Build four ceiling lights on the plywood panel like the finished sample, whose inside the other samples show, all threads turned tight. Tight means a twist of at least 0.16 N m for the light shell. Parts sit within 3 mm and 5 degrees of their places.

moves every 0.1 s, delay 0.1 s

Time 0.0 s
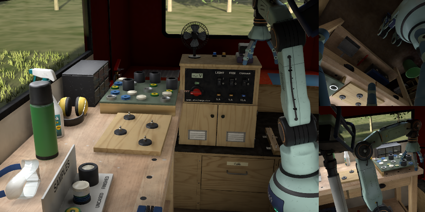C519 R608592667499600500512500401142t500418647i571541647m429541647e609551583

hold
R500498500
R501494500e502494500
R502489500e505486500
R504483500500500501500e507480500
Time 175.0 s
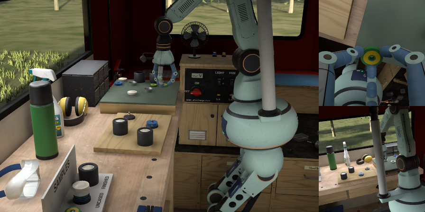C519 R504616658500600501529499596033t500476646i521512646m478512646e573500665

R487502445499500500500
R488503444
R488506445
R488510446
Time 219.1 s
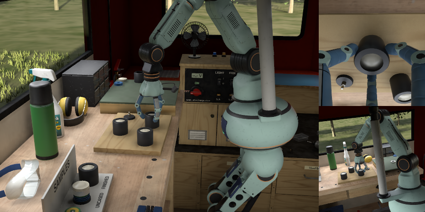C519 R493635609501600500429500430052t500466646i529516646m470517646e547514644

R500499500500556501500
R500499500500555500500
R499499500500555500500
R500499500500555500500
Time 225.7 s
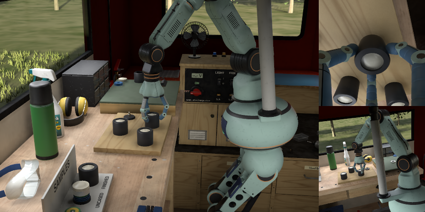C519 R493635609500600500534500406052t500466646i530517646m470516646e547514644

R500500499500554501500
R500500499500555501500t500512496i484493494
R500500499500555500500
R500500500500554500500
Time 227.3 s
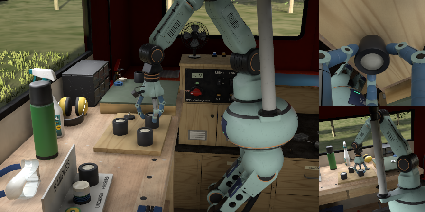C519 R493636609500600500484500599052t500467646i530517647m470517646e547515644

R499499500500556500500
R500499500500551500500t500508498i488494496m512494496
R500499500500531500500t500503499i496498499m504498499
Rt500499500i501500500m499500500
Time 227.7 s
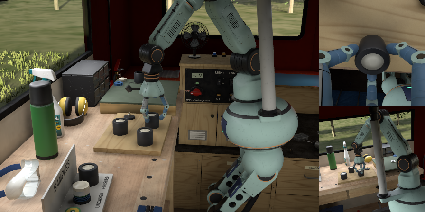C519 R493636609500600500560500580052t500467646i530518647m470517646e546515644

Rt500497500i503502500m497501500
R500499501500500500500t500496500i503502500m496502500
hold
Rt500498500i502501500
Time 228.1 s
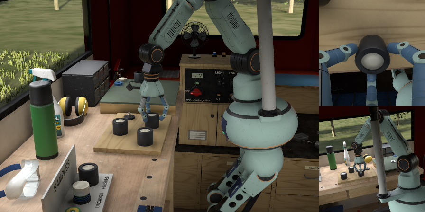C519 R493635609500600500568500573059t500464646i533519647m467518646e546515644

Rt500498500
R500501499500497500500
R500500500500479500500
R500500500500460500500
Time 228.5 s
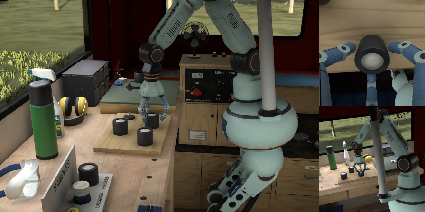C519 R493636609500600500564500577063t500461646i534520647m466519646e546515644

R501500500500452500500t500499501
R501500500500451500500
R500500500500451500500
R499500500500451500500
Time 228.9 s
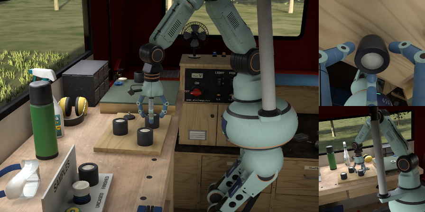C519 R493635609500600500497500600064t500460647i535520647m466519646e547514644

R499500500500452499500
R500500500500451499500
R500500500500450500500
R500500500500451500500t500506500i495497500m504498500
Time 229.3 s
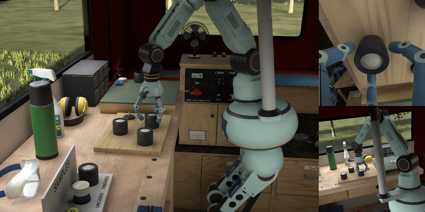C519 R493635609500600500437500578064t500460647i535520647m466519646e546515644

R500500500500451500500
R500500500500454499500t500506500m504498500
R500501500500471499500i495497500m501500500
R500501500500490500500t500501499i495497500m500501500
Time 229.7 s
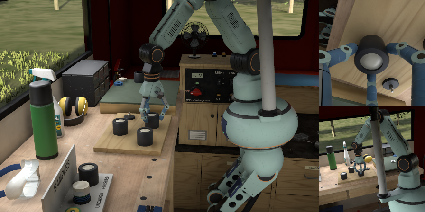C519 R493635609500600500401500511056t500465647i530518647m468518647e547514644

Rt500505499i496498499m505498499
Rt500510497i491495497m511494497
R500501501t500514496i485491494m517490495
R500501501500503500500t500514496
R500501500500520500500
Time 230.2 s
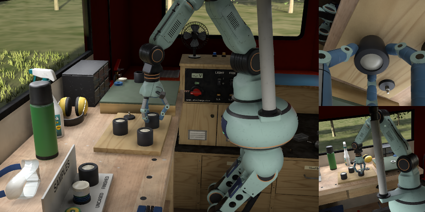C519 R493636609500600500400500508052t500466647i529517647m470518646e546515644

R500500500500538500500m514490495
R500500500500547500500
R500501500500548500500i484492494
R500500500500548501500
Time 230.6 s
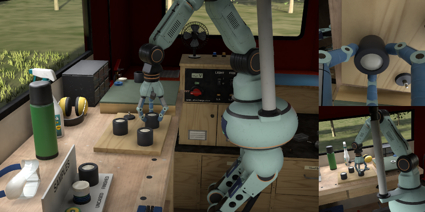C519 R493636609500600500411500545052t500466647i529516647m470518646e546515644

R500500500500548501500
R500500500500548500500
R500500500500548500500
R500500500500548500500
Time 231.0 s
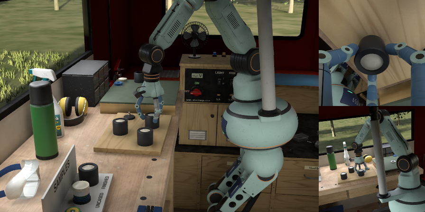C519 R493636609500600500464500593052t500466647i529517647m470518646e546515644

R500500500500545501500m513488495
R500500500500528501500
R500500500500510500500i482495494m511486495
Ri480498494m509483495
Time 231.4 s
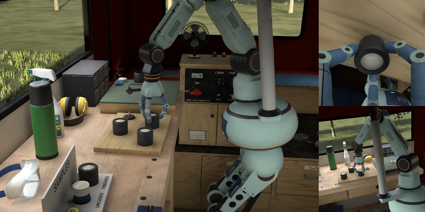C519 R493636609500600500530500595052t500467647i531513646m473521646e546515644

hold
Rt500510497i485499496m509491497
Rt500503499i495499499m502495499
Rt500499500i501500500m499500500
Rt500497500i503501500m497501500
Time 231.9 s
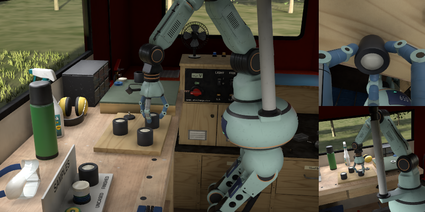C519 R493636609500600500531500595053t500466647i532513647m473522646e546515644

Rt500495500i504503500m496502500
Rt500494500i503505500m494500500
Rt500496500i501505500m495498500
Rt500499500
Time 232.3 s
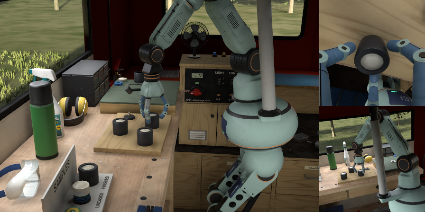C519 R493636609500600500532500595063t500460647i536517647m468523646e546515644

R500499500m499498500
R500495500
R500489500t500505500i495498500m504497500
R500480502
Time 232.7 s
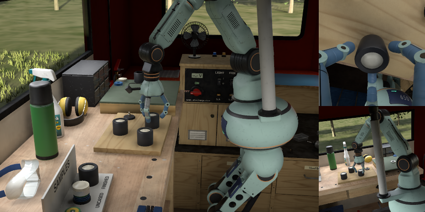C519 R493635609500600500532500595065t500460647i535519647m465521646e547514644

R498472506500498500500t500505500i495498500
R493472518500492500500i497499499
R488476530500487500500t500506498i492496498m507495498
R485483538501484500500t500503499i496498499m503498499
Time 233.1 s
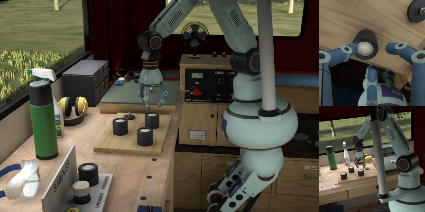C519 R491623614500600499525501597053t500466647i530517646m469518646e552510648

R485488541501483499500t500499501i501501501m500500501
R485492541500482499500t500497501
R484494540500482500500m498501501
R484495540501483500500
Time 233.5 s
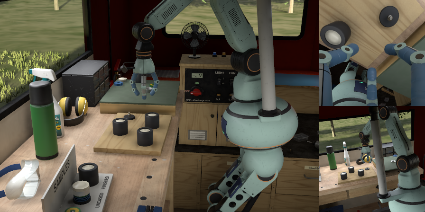C519 R484618632500600499498501600051t500466647i529517647m471517647e553509655

R484496541501483500500
R484498541501482500500
R484499541500482500500
R485499540500482500500
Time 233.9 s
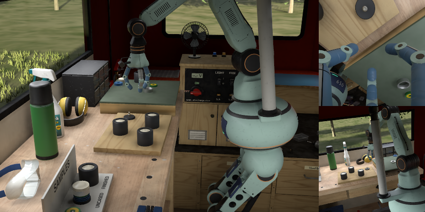C519 R477617650500600500472501596052t500466647i529517647m471517647e551509661

R485499540501482500500
R484500540501483500500
R484500540500483500500
R484500542500482500500
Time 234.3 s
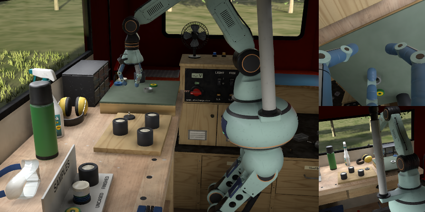C519 R470616668501600499448501585052t500466647i529517647m471517647e547512666

R484500542501482501500
R485501540501482501500
R485501540500482500500
R484502541500482500500
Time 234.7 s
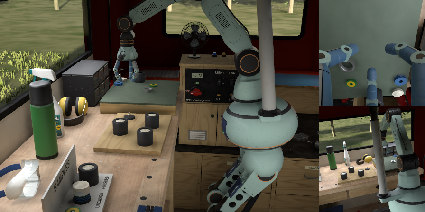C519 R464617686500600499426500568052t500466647i529517647m471517647e542515672

R484503541501482500500
R485504540501483500500
R485504540501483500500
R485505540500483500500
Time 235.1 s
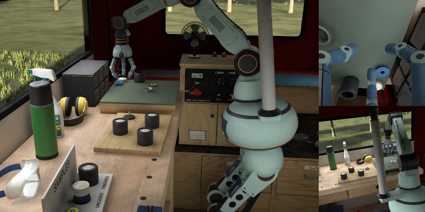C519 R457618704501600500411501546052t500466647i529517647m471517647e535522680

R484507540500483501500
R485510539500483501500
R487513534501485500500
R491515524501489500500
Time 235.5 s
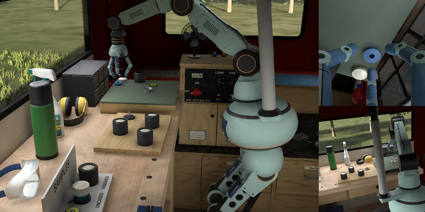C519 R451621721500600499402501521052t500466647i529517647m471517647e528532689

R495516512500494501500
R498512505
R499508502
R500504500501500500500
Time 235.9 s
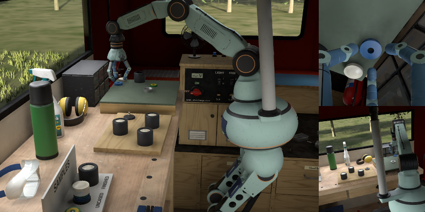C519 R448627726500600499401500513052t500466647i529517647m471517647e524539693

hold
hold
hold
R500503500
R500507500
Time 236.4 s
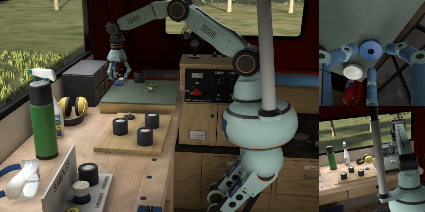C519 R449628726500600500401500513052t500466647i529517647m471517647e524539693

R501511500
R501512500
R500509500
R500506500
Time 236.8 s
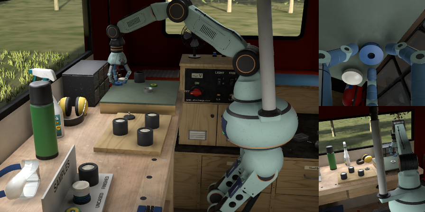C519 R449632726500600500401500513052t500466647i529517647m471517647e523540693

hold
hold
Rt500505500i496497500m504498500
hold
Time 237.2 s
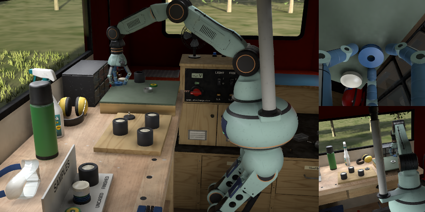C519 R449633726500600500401500513052t500466647i529517647m471517647e523540693

Rt500505500m504498500
R500501500t500505500i496497500m504497500
Rt500505500i496497500m504497500
Rt500505500i496498500m504497500
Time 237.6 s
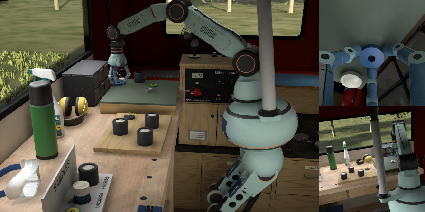C519 R449633726500600500401500513041t500472647i525514647m475514647e523540693

Rt500501500i499500500m501499500
Rt500504498i495497498m506497498
Rt500507497i490495496m510494496
Rt500509496i488493495m512493495
R500500500
R500496500i490494496
R500489499
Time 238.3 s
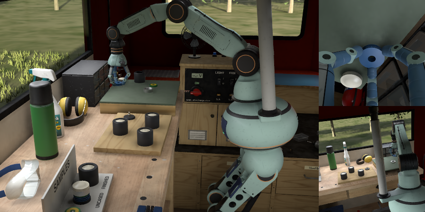C519 R449633726500600500401500513037t500474646i523514646m477514646e523540693

R501479493
R503472485
R506472471
R509477459
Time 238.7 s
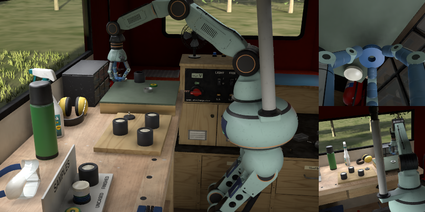C519 R449627724500600500401500513037t500474646i523514646m477514646e525536691

R510484452
R511489450
R511492448
R511495448
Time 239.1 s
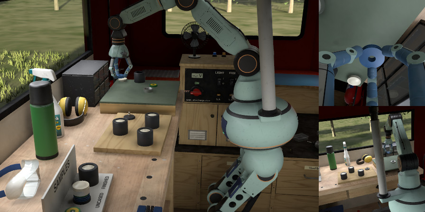C519 R453618703500600501401500513037t500474646i523514646m477514646e532525681

R511497447
R511498447i490493496m510492495
R510500449
R511501448
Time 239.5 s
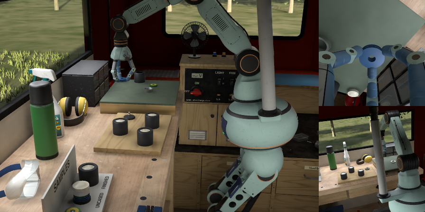C519 R458616680500600501401500513037t500474646i523514646m477514646e537519671

R511502448
R511504448
R511507449
R510509450
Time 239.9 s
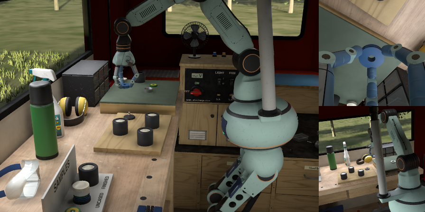C519 R463617657500600501401500513037t500474646i523513646m477513646e540516663

R509514454
R509519459
R506521472
R503520485
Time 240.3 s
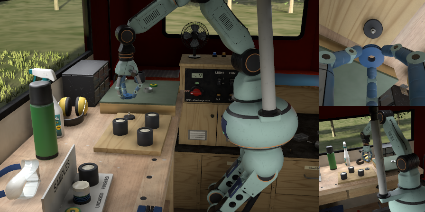C519 R467623636500600501401500513037t500474646i523513646m477513646e539517655

R501516495
R500510499
R500504500
hold
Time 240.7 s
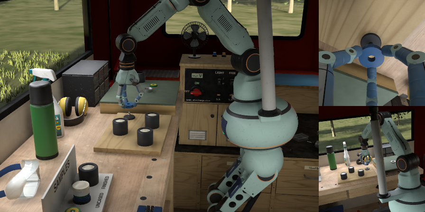C519 R468630633501600500401501513037t500474646i523513646m477513646e537520653

hold
R500503501
R501506501
R501509500
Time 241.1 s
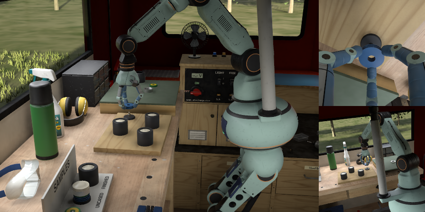C519 R468632633501600500401501513037t500474646i523513646m477513646e537520653

R501511500
R500511500t500509497m509492496
R500509500
R500508500
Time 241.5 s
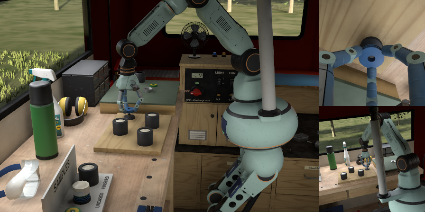C519 R468636633501600500401501513037t500474646i523513646m477513646e535521652

R500508500
R500508500
R500508500
R500507500
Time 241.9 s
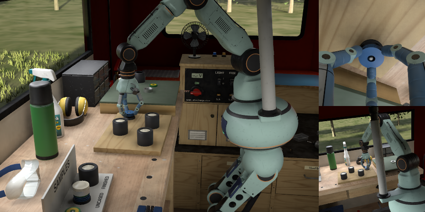C519 R468640633501600500401501513037t500473646i523513646m477512646e533523652

R500505500
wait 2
R500502500t500505498i495497498m505496498
Rt500499500i500499500m501500500
Rt500498500i502501500m498501500
Rt500496500i504502500m496502500
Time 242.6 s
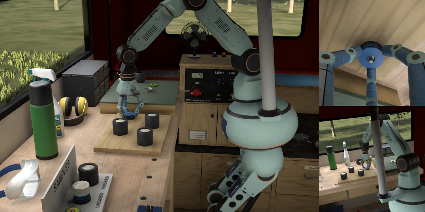C519 R468641633500600500401500513038t500473646i523513646m476513646e533524652

Rt500494500i505503500m495503500
Ri505503500m495503500
Ri503502500m497502500
hold
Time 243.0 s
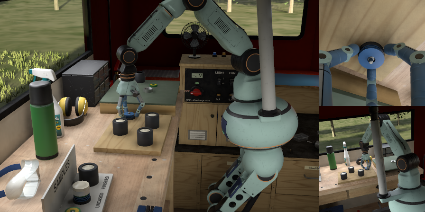C519 R468642633501600500401501513050t500467646i528516646m472516646e532524652

R500497500
R500492500
R500482501t500502500i497499500m503499500
R501472503t500506499i493496498m507496498
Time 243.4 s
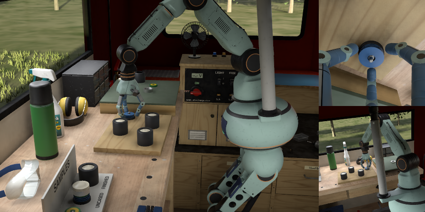C519 R468641633501600500401500513052t500466646i530517646m470516646e533523652

R504466511t500502500i498499500m502499500
R507462524i501501501m499501501
R510467536m497502501
R512474545
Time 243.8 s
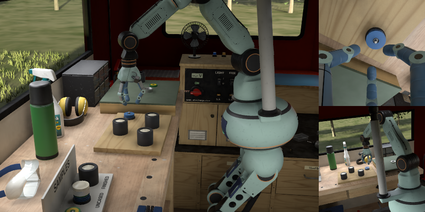C519 R470626638500600500401500513046t500469646i526515646m474515646e541516656

R514483549t500499500
R514489551
R514493552
R514496552
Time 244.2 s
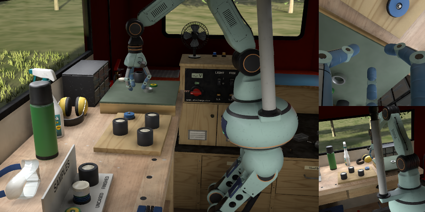C519 R476617659500600499401500513049t500468646i528516647m472516646e550510664

R515498553
R515500552
R514501551
R514502551
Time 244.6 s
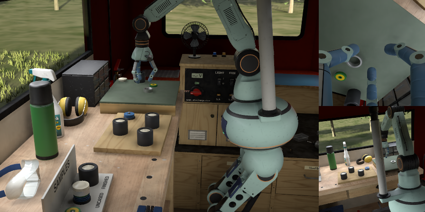C519 R483616681500600499401500513049t500468646i528516647m472516646e555507670

R514504552
R514506552
R514509550
R513513545
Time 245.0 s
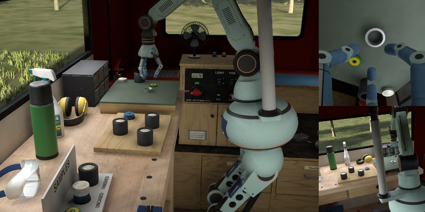C519 R489618704500600499401500513049t500468646i528516647m472516646e556507677

R509517535
R505519521
R502516509
R501511502
